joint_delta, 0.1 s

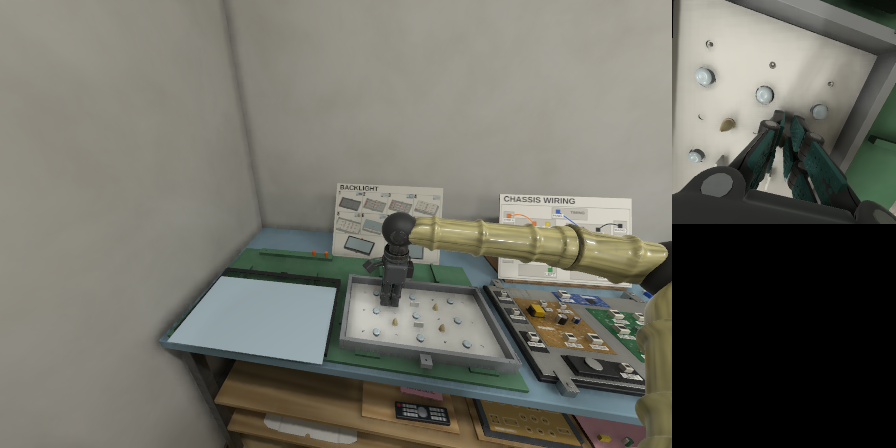R joints 107 59 78 124 -81 -87 -10, 601 -234 47, 0 0 -100, 96 -28 0, 11. Torso joints 486. Base. Head -8 27. Camera 141 -13 544, 88 -12 -46, -13 -99 0

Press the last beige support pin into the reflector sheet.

R500499500499501500500511 B500500500
